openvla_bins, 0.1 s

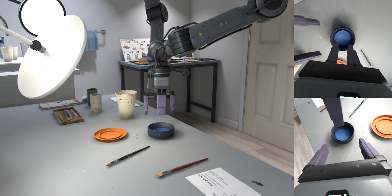R 50 47 996, 2 78 -62, -100 2 -1, 94. L 51 43 907, 2 97 24, 0 24 -97, 28. Base. Camera 355, -2 -97 -24

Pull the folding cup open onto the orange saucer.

128 128 128 128 128 128 255 128 128 128 128 128 128 77 128 128 128
